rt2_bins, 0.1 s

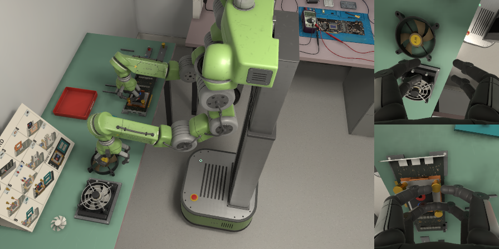R 516 -97 41, 0 -7 -100, 100 -5 0, 14, tips 19 -15 131, 18 15 131, -18 5 129, -18 -5 129. L 457 297 115, 0 0 -100, -97 -24 0, 61, tips 18 38 141, 18 -38 140, -18 -39 140, -18 39 140. Base. Camera 43 892 1295, 11 -57 -82, -98 -18 0

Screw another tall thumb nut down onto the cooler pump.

0 127 128 128 127 128 115 255 128 128 128 128 128 128 128 128 128 128 128 128 128 128 128 128 128 128 131 128 128 128 128 128 128 128 128 128 128 128 128 128 128 128
